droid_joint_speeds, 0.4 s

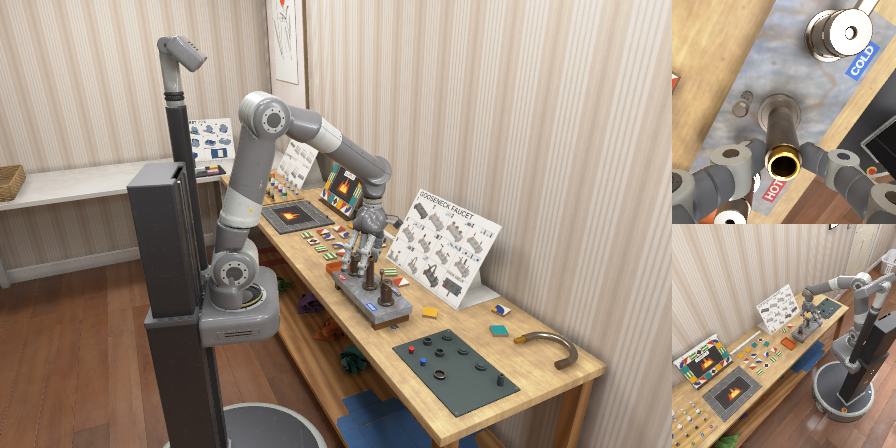R joints -1 10 23 117 -24 66 145, 462 155 164, -3 -3 -100, -72 -69 5, 20, tips 0 -23 175, 30 96 176, 0 20 177, -30 96 176. Torso joints 621. Base. Camera 159 -1099 822, 14 91 -39, 99 -16 -1

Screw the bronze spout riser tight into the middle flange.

[-0.06, 0.00, -0.09, -0.01, 0.06, 0.01, 0.70, 0.97, 0.000, 0.000, 0.000, 0.000, 0.000, 0.000, 0.000, 0.000, 0.000, 0.000, 0.000, 0.000, 0.000, 0.000, 0.000, 0.000]
